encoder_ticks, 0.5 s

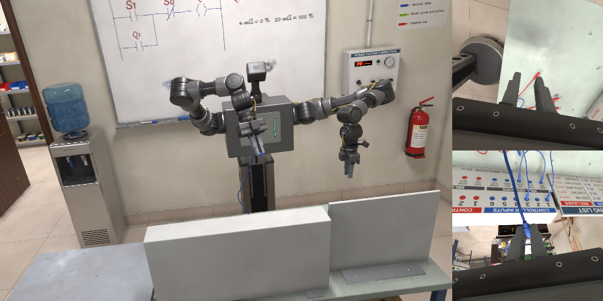R joints 132 19 -99 99 -71 8 155, 589 -82 462, 55 19 -81, -33 94 0, 10. L joints 126 55 -123 131 -75 13 72, 400 360 212, 0 0 -100, 100 0 0, 24. Torso joints 738. Base. Camera 1724 -261 960, -92 4 -39, 8 99 -9
3554,2266,917,3174,1240,2143,3812,10,3477,2673,645,3542,1198,2194,2870,24,738,0,0,2048

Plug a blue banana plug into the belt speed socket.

3377,2235,819,3216,1261,1949,3988,0,3477,2674,645,3541,1198,2194,2869,24,738,0,0,2048
